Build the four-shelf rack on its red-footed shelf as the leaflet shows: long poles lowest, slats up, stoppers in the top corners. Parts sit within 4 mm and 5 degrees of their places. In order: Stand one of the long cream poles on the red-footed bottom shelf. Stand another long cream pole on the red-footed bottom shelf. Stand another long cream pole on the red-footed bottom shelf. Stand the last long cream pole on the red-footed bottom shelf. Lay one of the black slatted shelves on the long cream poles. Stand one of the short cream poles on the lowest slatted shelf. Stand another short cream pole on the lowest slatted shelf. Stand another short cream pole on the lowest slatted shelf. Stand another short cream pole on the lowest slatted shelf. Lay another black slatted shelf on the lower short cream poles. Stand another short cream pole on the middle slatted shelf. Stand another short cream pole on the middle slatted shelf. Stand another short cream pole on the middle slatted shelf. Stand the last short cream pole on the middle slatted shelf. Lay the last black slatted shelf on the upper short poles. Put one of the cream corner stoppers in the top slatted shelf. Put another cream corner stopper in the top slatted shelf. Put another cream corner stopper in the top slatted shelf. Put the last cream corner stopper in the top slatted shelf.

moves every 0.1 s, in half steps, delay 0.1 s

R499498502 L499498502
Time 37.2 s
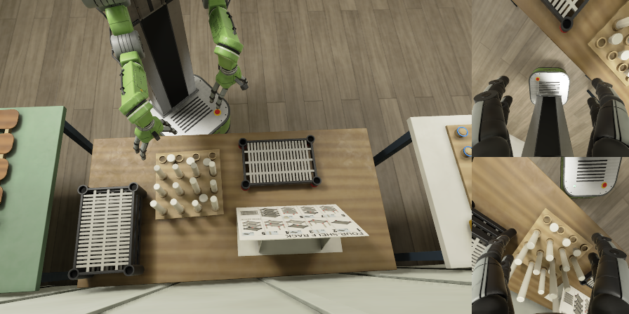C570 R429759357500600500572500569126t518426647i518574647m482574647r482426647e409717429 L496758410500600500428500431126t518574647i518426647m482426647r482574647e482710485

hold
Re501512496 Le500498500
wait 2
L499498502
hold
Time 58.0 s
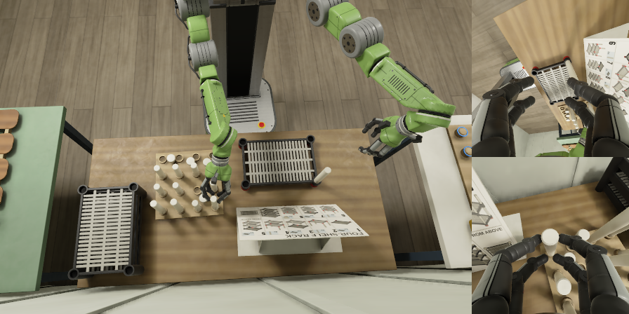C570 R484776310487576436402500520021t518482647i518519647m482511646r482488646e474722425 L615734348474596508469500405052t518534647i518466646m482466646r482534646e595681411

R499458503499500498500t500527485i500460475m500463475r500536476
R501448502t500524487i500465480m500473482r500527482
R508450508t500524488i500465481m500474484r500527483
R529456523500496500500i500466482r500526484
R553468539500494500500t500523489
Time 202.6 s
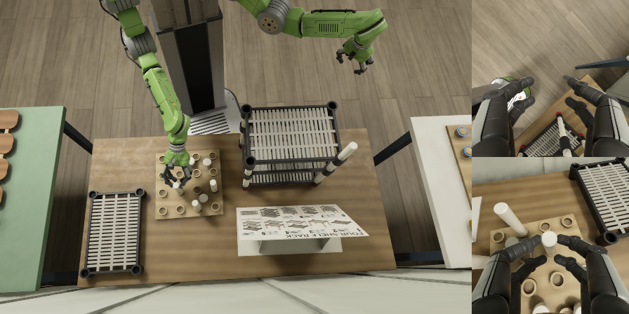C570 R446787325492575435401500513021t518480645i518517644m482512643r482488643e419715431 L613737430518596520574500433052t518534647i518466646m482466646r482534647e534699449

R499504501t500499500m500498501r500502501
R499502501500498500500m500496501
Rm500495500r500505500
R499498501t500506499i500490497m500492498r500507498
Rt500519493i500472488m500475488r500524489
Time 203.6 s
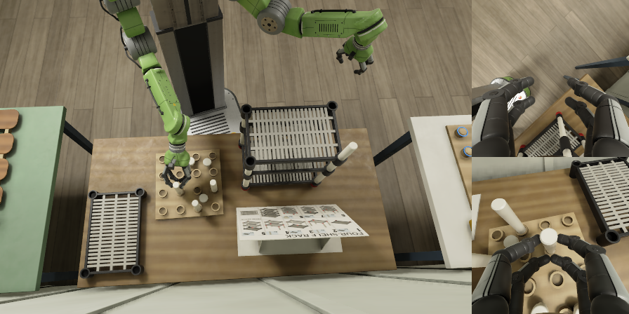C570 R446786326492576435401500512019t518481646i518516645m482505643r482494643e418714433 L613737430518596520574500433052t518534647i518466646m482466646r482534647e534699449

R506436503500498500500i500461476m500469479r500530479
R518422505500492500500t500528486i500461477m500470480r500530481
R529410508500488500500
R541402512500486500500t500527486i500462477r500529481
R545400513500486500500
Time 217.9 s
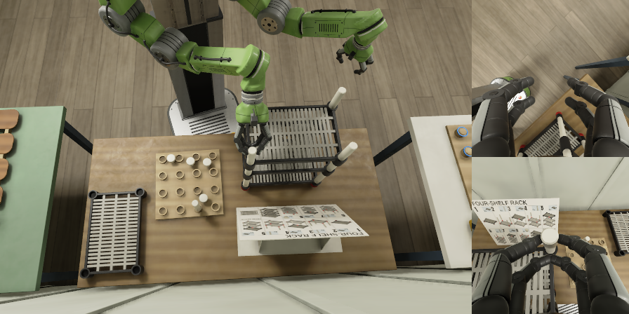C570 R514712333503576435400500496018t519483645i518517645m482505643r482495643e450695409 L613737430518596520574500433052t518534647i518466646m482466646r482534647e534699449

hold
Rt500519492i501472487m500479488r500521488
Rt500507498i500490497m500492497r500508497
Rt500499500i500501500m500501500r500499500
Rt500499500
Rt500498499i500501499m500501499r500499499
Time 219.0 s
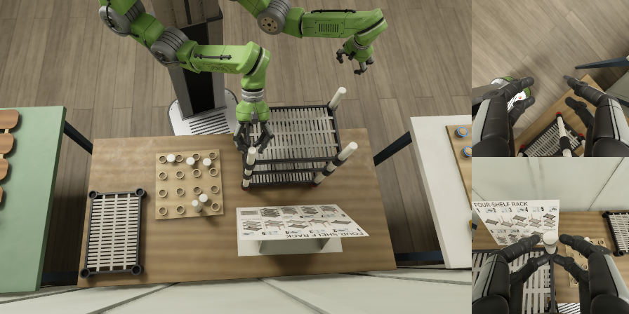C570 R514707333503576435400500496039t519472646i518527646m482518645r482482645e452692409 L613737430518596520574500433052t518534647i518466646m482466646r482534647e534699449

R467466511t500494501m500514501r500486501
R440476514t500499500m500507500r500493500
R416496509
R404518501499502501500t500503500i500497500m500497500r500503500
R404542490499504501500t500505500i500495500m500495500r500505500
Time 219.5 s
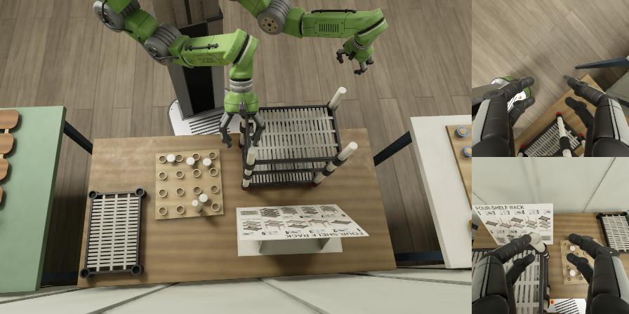C570 R504701335504576435400500495058t519463647i518536647m482536647r482464647e445693412 L613737430518596520574500433052t518534647i518466646m482466646r482534647e534699449

R413560479
R423576470t500505500i500495500m500495500r500505500
R432584464499504501500t500505500i500495500m500496500r500504500
R442588464t500508498i500488497m500489497r500512497
R448590464t500502500i500498500m500498500r500502500
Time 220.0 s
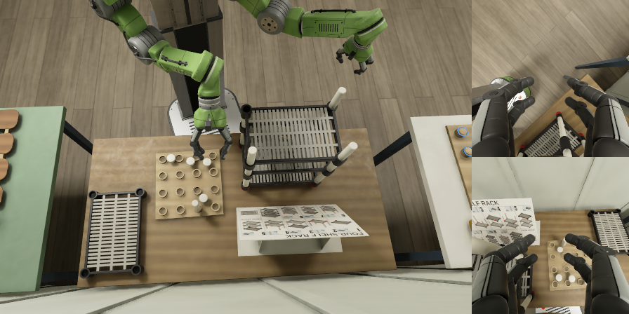C570 R481720328501575434400500498044t519470647i518530647m482529647r482471647e428703419 L613737430518596520574500433052t518534647i518466646m482466646r482534647e534699449

R453592464500502500500t500507499i500490498m500490498r500510498
R456596461t500499501i500504501m500504501r500496501
R464598460499504499500m500503501
R469598460
R473600462500502500500
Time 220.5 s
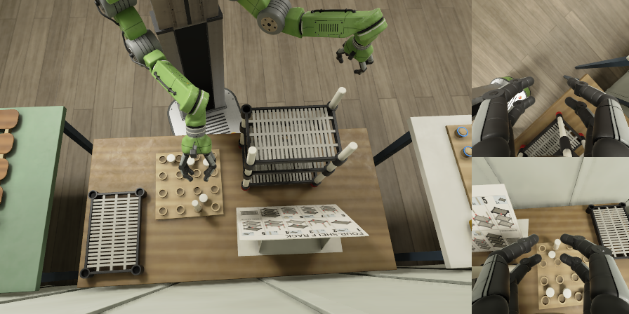C570 R471742319500576434400500500036t519474646i518525646m482525646r482475646e426709420 L613737430518596520574500433052t518534647i518466646m482466646r482534647e534699449

R476600465
R481602471
R484600477
R489584485
R495560491
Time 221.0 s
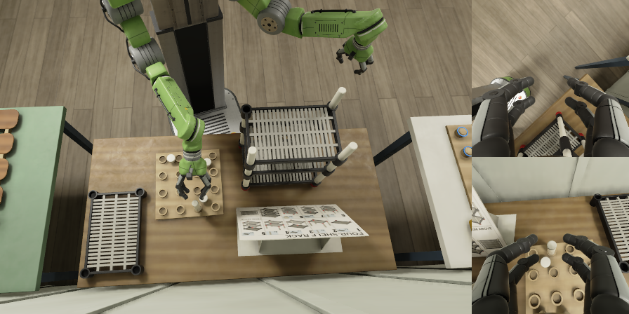C570 R465771309499576435400499501039t519473647i518528646m482528647r482473646e427714416 L613737430518596520574500433052t518534647i518466646m482466646r482534647e534699449

R497530497
R499510501
hold
hold
R499510501t500503500i500498500m500497500r500502500
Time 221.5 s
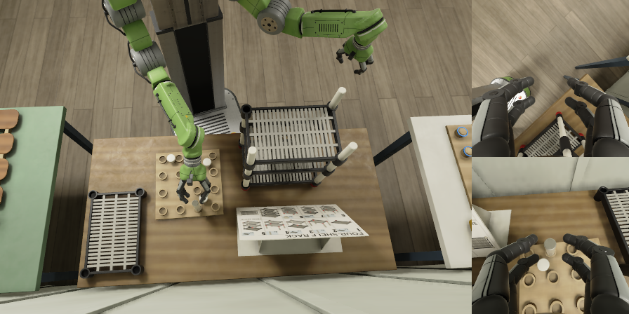C570 R465777309499576435400500501040t519473647i518528646m482528647r482473646e428715415 L613737430518596520574500433052t518534647i518466646m482466646r482534647e534699449

R499524501501500499500t500503499i500496499m500496499r500504499
R500540500t500512497i500483496m500483495r500516496
R499548501t500501500i500497500m500498500r500502500
R499540501t500508498i500490498m500489497r500510498
R499528501t500495502i500506503m500507503r500494503
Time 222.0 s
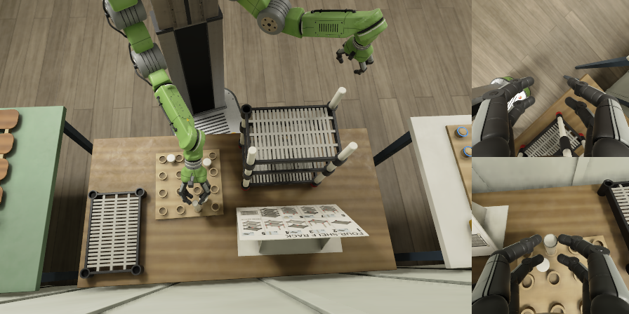C570 R465786309499576435400500501024t519479645i518519645m482518645r482481645e429716413 L613737430518596520574500433052t518534647i518466646m482466646r482534647e534699449

R499516501i500505502r500495502
R499508501t500497502i500504502m500502503r500498502
R499502501t500499500i500501500m500496500r500504500
R497502503m500494500
Rm500494500r500505500
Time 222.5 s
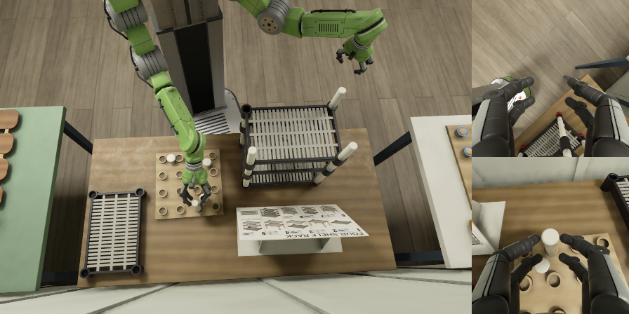C570 R465789309500576435400500501030t519477647i518523647m482519647r482480647e429716413 L613737430518596520574500433052t518534647i518466646m482466646r482534647e534699449

Rm500498500r500502500
R499498501t500513496i500482494m500483493r500517493
Rt500502500i500498500m500498500r500502500
Rt500503501i500497501r500500501
R499488501t500508498i500489496m500493497r500507498
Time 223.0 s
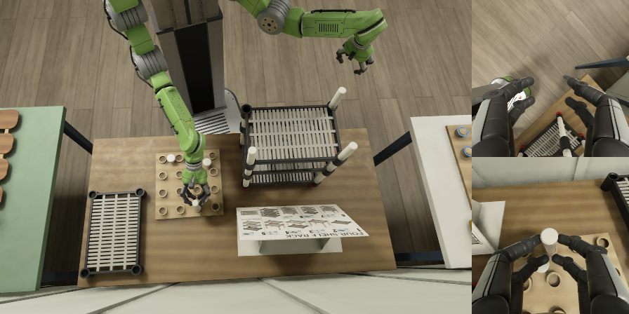C570 R465789309500576435400500501021t519481645i518518645m482507644r482492643e429716413 L613737430518596520574500433052t518534647i518466646m482466646r482534647e534699449

R499468501t500521490i500470485m500473484r500526485
R500450503t500529484i500459474m500462473r500538474
R501442504t500526486i500463478m500470480r500529480
R505436514t500526487i500462478r500530481
R516424529500498500500r500529481
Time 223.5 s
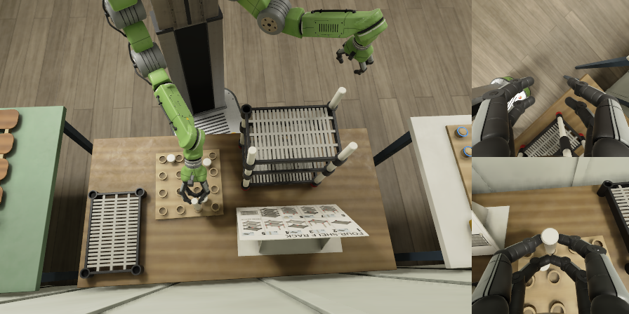C570 R465781309500576435400500501018t519483645i518517645m482504642r482495643e428715415 L613737430518596520574500433052t518534647i518466646m482466646r482534647e534699449

R524414543500494500500m500471481
R529408552499492501500t499525488i500463479
R531408558499492501500m500472482r500528482
R533410559500492500500
R535412562501492499500
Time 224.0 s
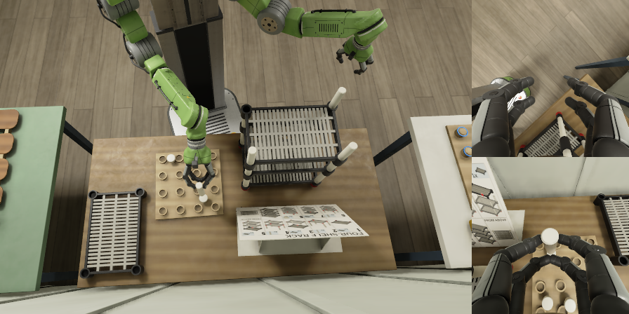C570 R473757322503575434400500495018t518483645i518517645m482504643r482495643e423711424 L613737430518596520574500433052t518534647i518466646m482466646r482534647e534699449

R537414564500490500500t501524488i500464480m500473482
R538416565500490500500
R538418568500490500500t500523489m500473483r500527483
R541420571500490500500
R542424573500490500500
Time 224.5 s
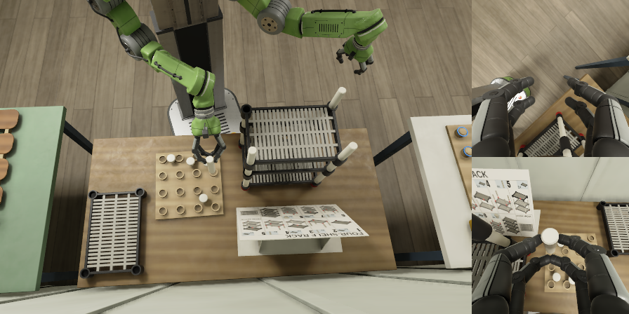C570 R482737337508575435401500487018t519483645i518517645m482504643r482494643e420708427 L613737430518596520574500433052t518534647i518466646m482466646r482534647e534699449

R543426574500490500500
R546426574501490501500i500465481
R548430576503492500500
R549434577501492499500m500474483
R550438581500492500500
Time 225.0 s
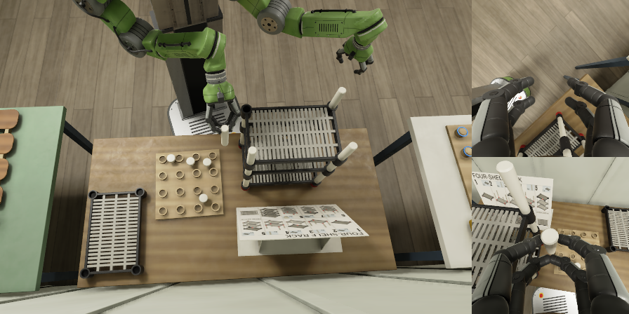C570 R495716358514575436402500478018t518483645i518517645m482504643r482494643e423701426 L613737430518596520574500433052t518534647i518466646m482466646r482534647e534699449

R552442583
R552448580500496500500
R548460573
R537478558
R521498535
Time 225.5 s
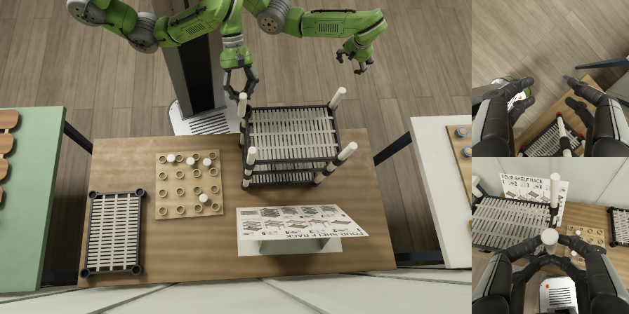C570 R507704376517575436403500475018t518483645i518517645m482504643r482494643e431695425 L613737430518596520574500433052t518534647i518466646m482466646r482534647e534699449

R508508514
hold
R496500501501500499500
R496500501
hold
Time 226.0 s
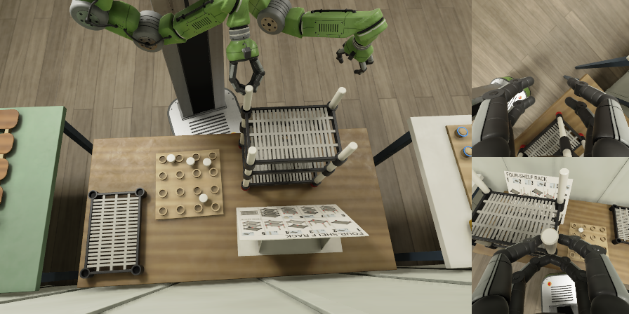C570 R511704380517575436403500475018t518483645i518517645m482504643r482494643e433695425 L613737430518596520574500433052t518534647i518466646m482466646r482534647e534699449

R499502501
R499508501t501523489i499465481
R497516503i499465481
R496524501i499465481
R494528500i499465481
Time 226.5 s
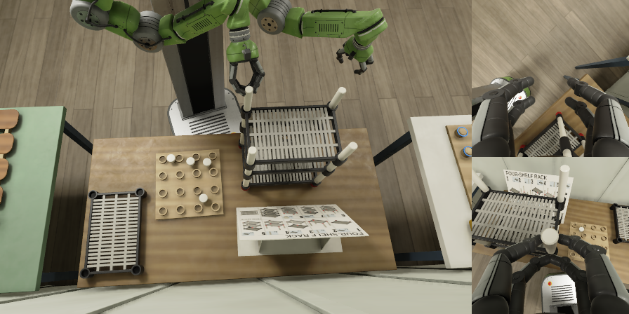C570 R511706380517575436403500475018t519483645i518517645m482504643r482494643e432695425 L613737430518596520574500433052t518534647i518466646m482466646r482534647e534699449

R494528500i499465481
R496522501i499465481
Ri499465481
Ri499465481
Ri499465481
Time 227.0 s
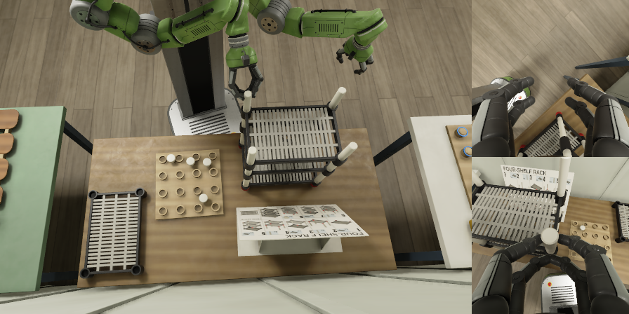C570 R511712380517575436403500475018t519483645i518517645m482504643r482494643e431698425 L613737430518596520574500433052t518534647i518466646m482466646r482534647e534699449

Ri499465481
Rt500513495i499479491m500485492r500516492
R497500500500500503500t500501500i500498500m500498500r500502500
Rt500499500i500501500m500501500r500499500
R497502500500500500500t500499500i500501500m500501500r500499500
Rt500499499i500501499m500501499r500499499
Rt500498500i500502500m500502500r500498500
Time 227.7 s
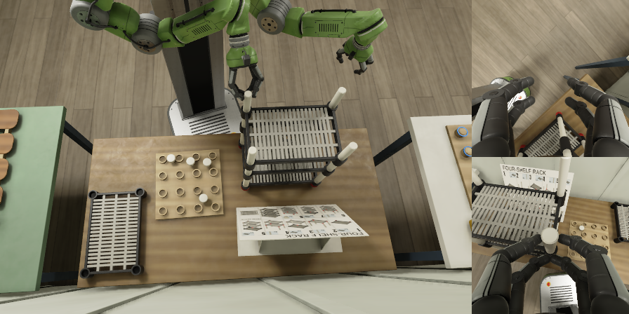C570 R511712380516575436403499474023t519480646i518519646m482506644r482492644e431698425 L613737430518596520574500433052t518534647i518466646m482466646r482534647e534699449

R497490503t500491500i500509500m500513501r500487501
R497470503t499484501i500515501m500523503r500479503
R497458503t499483501i500517501m500526503r500475503 L497496503
R497458500t500490501i500511501m500520502 L499490501
R497468500t500497500r500489500 L499478499
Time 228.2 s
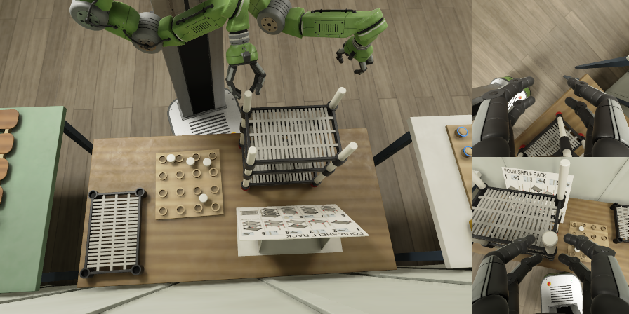C570 R511707380516575436403500474054t518464646i518534646m482529646r482471647e432695425 L613736430518596520574500433052t518534647i518466646m482466646r482534647e534698449

R497480500 L499458496500502500500
R497490500m500503500 L500438489501504499500
R497492500 L502418479504506496500
R497492500500502500500m500501500 L506406471506508495500
R499490496 L509402459507510493500
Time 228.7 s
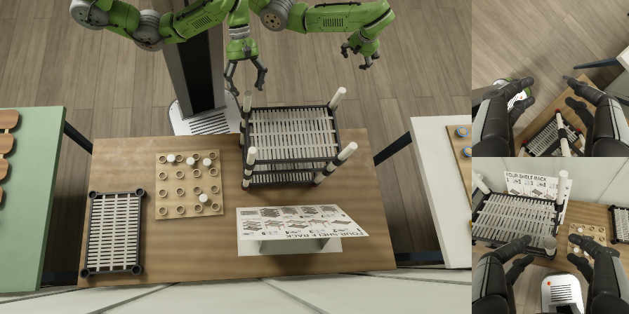C570 R511703380516575436403499475058t518463646i518537647m482537647r482464646e434693425 L614722427521595521572500430052t518534647i518466646m482466646r482534647e537689446

R499490490500504500500 L514408450509514492500
R501492486503506500500 L517416441510516491500e530464459
R504492478503508500500 L518422434512518486500
R507494466503510500500 L520434424512520484500
R509494454504516502500 L522446415511524482500
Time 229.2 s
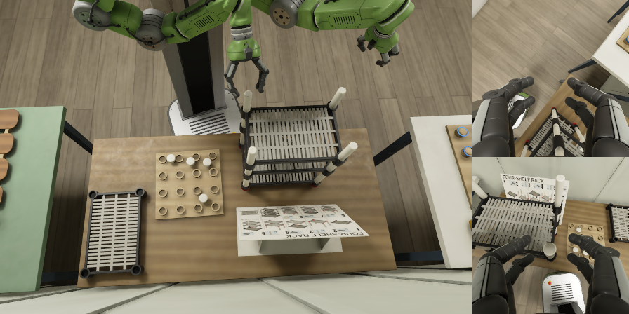C570 R512701376513576437402499480058t518463646i518537647m482537647r482464646e439692424 L619700412533591526561501421052t518534647i518466646m482466646r482534647e544679435

R510496442506520500500 L524460410512524481500
R510494440507520499500i500499500m500499500r500501500 L522474417509522481500
R508496447506518500500t500506500i500491499m500491499r500509499 L517486436506518483500
R504496463503512500500t500501500i500498500m500498500r500502500 L509494459503514489500
R499498484501506499500t500505499i500493499m500493499r500507499 L501498483
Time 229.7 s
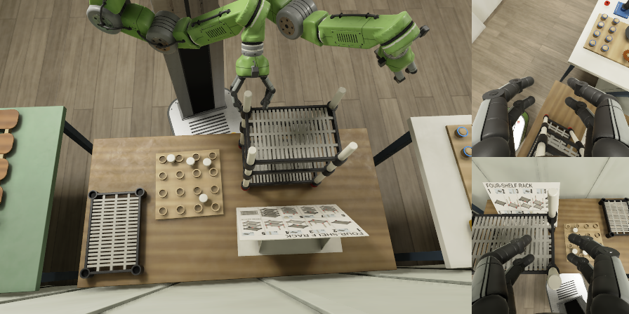C570 R514700361501580440400499496052t518466646i518533646m482533646r482467646e449687418 L625692392550582527546501411052t518534647i518466646m482466646r482534647e547678424

R497498500t500499500i500502500m500502500r500498500
hold
Rt500499501r500497501
L499498501
hold
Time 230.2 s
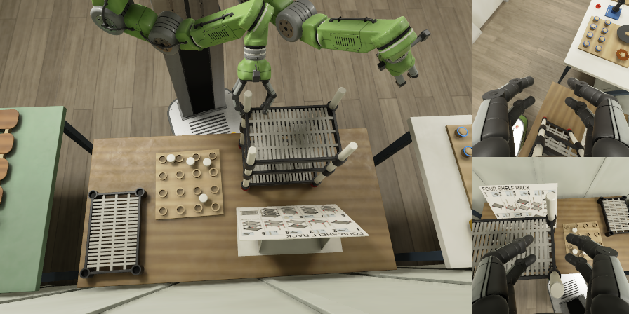C570 R514700360501580440400499497052t518466647i518533646m482533646r482467646e449687418 L625692391552582525544500410052t518534647i518466646m482466646r482534647e547679424

B502500496
B504498487
B508496475
B511494464
B515492454
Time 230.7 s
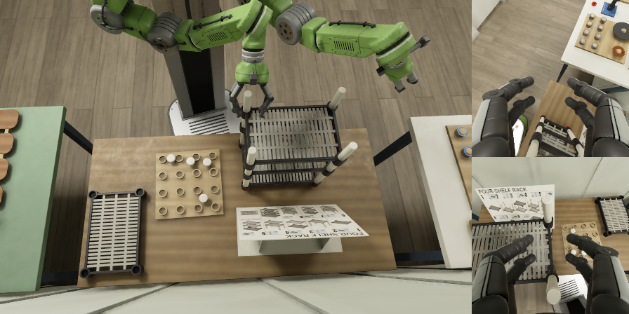C570 R511700357499580440400499501052t518466647i518534646m482534646r482466647e448687416 L623692384552582523541500409052t518534647i518466646m482466646r482534647e545679419

B518490445
B520488436
B522487429
B524486424
B525485421
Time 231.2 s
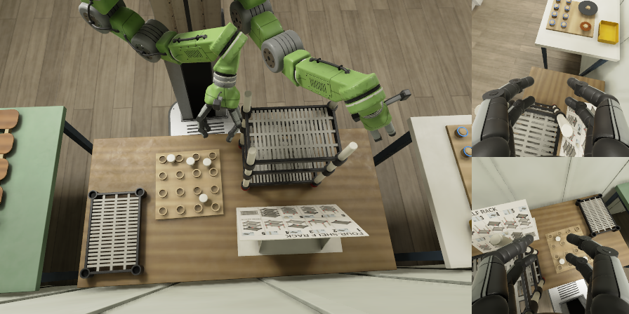C570 R482700336485580442403499524052t518466647i518534646m482534646r482466647e433687408 L597692336557582511519500402052t518534647i518466646m482466646r482534647e528678385

B525484418
B525484417
B526484417
B525485419
B524486423
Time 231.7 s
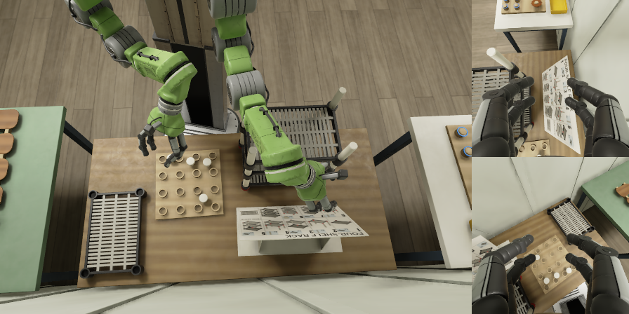C570 R440700321469580449414500552052t518466647i518534646m482534646r482466647e414687405 L550692287557582494489500401052t518534647i518466646m482466646r482534647e498678355

B522487428
B521488435
B518490443
B515491452
B512493462
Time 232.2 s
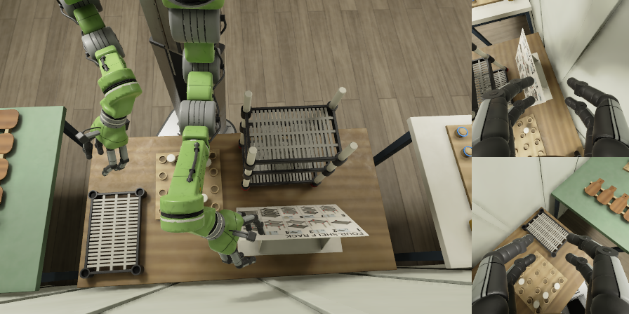C570 R404700318458580458429500570052t518466647i518534646m482534646r482466647e400687406 L502692259554582480466500406052t518534647i518466646m482466646r482534647e470679338

B509495473
B505497483
hold
hold
hold
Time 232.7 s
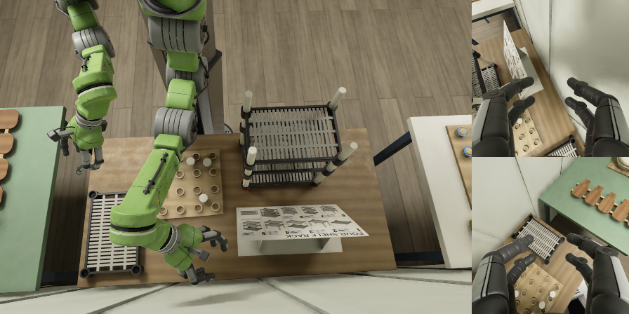C570 R393700319455580461434500575052t518466647i518534646m482534646r482466647e396687406 L487692253553582476459500409052t518534647i518466646m482466646r482534647e463679335

hold
hold
hold
hold
hold
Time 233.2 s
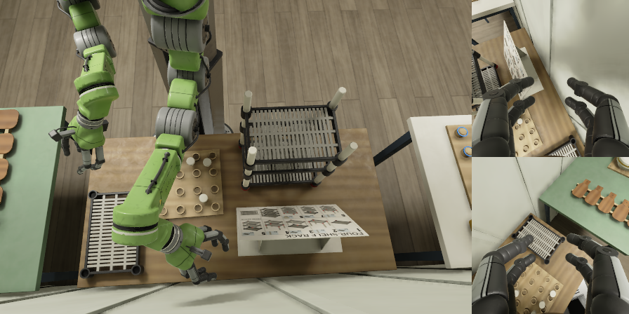C570 R393700319455580461434499575052t518466647i518534646m482534646r482466647e396687406 L487692253553582476459500409052t518534647i518466646m482466646r482534647e463678335

hold
hold
R500502504 L500500504
R498508502e500510498 L498508502e500510498
R498518502e500520498 L498518502e500520498
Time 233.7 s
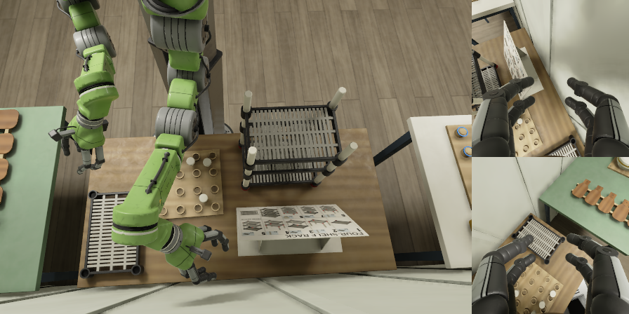C570 R394700319455580461434499575052t518466647i518534646m482534646r482466647e396688406 L488692253553582476459500409052t518534647i518466646m482466646r482534647e463679335

R498528502e500530498 L498526502e500530498
R498536504e500536498 L498534504e500536498
R500542504e500542500 L500542504e500544500
R500550504e500548500 L500550504e500548500
R500552504e500550500 L500552504e500550500
